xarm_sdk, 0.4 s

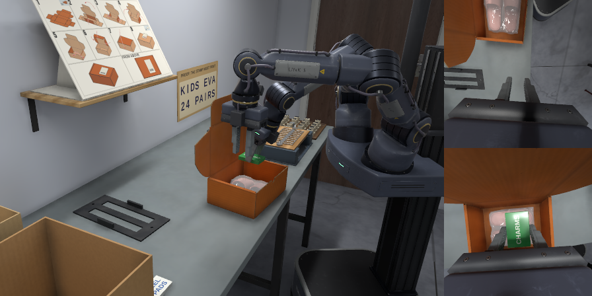R 514 128 139, 28 -20 -94, -60 -80 0, 49. L 585 353 248, 0 0 -100, -80 60 0, 26. Base. Camera 719 1262 613, -8 -93 -37, -100 8 3
right.set_servo_cartesian([513.9, 128.0, 138.9, -180.0, -20.1, -36.5])
right.set_gripper_position(377)
left.set_servo_cartesian([584.5, 353.2, 248.1, -179.9, -0.1, -126.6])
left.set_gripper_position(202)
base.move(0.0, 0.0, 0.0)

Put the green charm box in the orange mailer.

right.set_servo_cartesian([513.5, 127.4, 109.9, -180.0, -20.1, -36.5])
right.set_gripper_position(357)
left.set_servo_cartesian([584.5, 353.4, 248.1, -179.9, -0.1, -126.6])
base.move(0.1, -0.1, 0.0)
